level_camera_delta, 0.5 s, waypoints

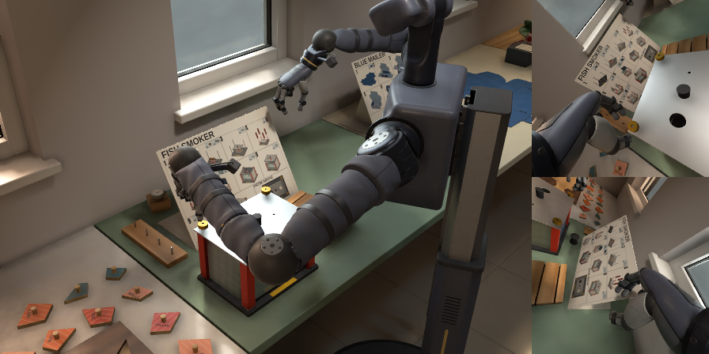R 71 782 1666, 0 100 0, -95 0 -30, 36, tips 14 21 125, 24 72 125, 6 72 125, -10 40 66, -22 39 60. L -172 832 1195, 1 100 0, 9 0 -100, 35, tips 15 -22 124, 24 -72 125, 6 -72 125, -10 -40 66, -22 -39 60. Base. Camera 1062, -1 53 85, 100 1 0

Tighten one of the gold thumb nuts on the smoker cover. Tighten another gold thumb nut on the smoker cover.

R479557380500427502501t500500500i500500500m500500500r500500500l500500500 L491505485500432500501t500500500i500500500m500500500l500500500 B500500500
